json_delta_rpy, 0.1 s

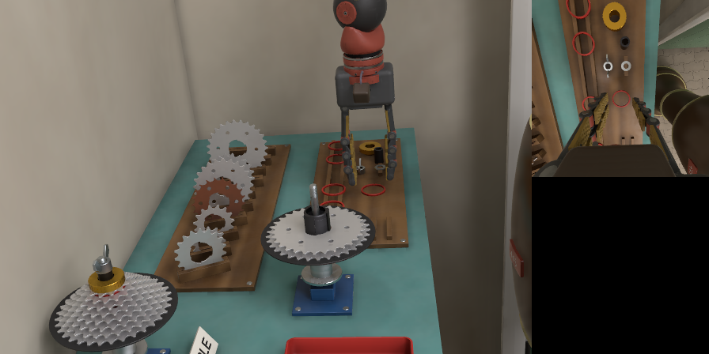R 379 -249 43, -1 0 -100, -100 9 1, 49. Base. Camera 446 867 577, 9 -90 -43, -99 -4 -12

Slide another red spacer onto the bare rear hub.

{"arm": {"position": {"x": -0.9, "y": 0.5, "z": -6.5}}}
